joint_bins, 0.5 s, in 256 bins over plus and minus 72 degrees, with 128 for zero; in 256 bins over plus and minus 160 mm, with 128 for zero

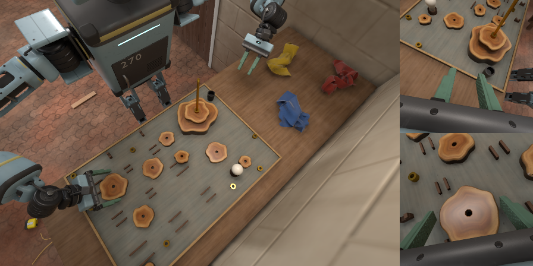R joints 105 81 -108 96 -49 59 -79, 425 -394 43, 11 64 -76, 97 -23 -6, 110. L joints 131 83 -110 117 -53 59 -49, 416 291 202, 20 -68 -70, -96 -27 0, 36. Torso joints 476. Base. Camera 706 -228 794, -29 29 -91, 64 76 4

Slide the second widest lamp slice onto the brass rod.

127 127 128 127 129 128 127 162 128 128 128 128 128 128 128 83 128 128 128 128
